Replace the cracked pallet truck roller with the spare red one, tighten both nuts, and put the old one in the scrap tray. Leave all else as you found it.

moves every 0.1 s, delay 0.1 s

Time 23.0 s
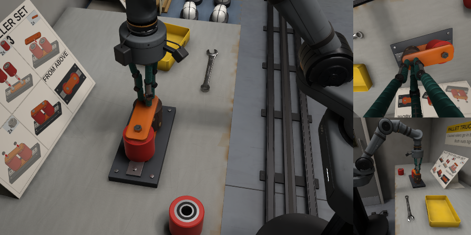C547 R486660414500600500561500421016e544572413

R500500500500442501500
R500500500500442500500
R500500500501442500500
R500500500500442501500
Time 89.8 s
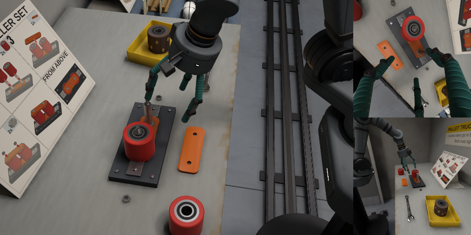C547 R503656400473596505404474488102e575558411

R507502446498489499500
R507503445498489499500
R506503445499489500500
R506503445499489500500
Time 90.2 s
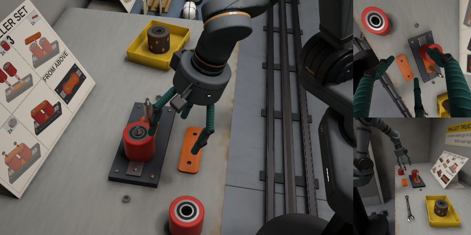C547 R506657376473596499407474473102e572559403

R507504446498489500500
R506506446498489500500
R506508450498489500500
R506510456499490500500
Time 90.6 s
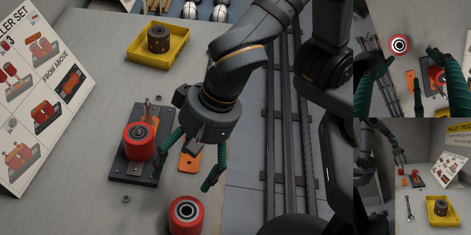C547 R509660350474596493414474456102e567560392

R504509470499493500500
R502508484499496500500
R501505494
R500503498
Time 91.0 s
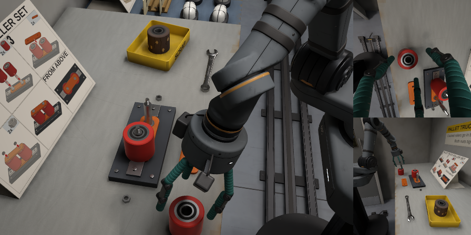C547 R510663343474596491416473452102e565561387

hold
hold
hold
hold
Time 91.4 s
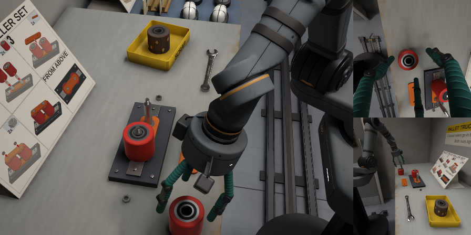C547 R510663343474596491416473452102e565561387

R500510499
R501520499500499500500
R501527499
R500530500
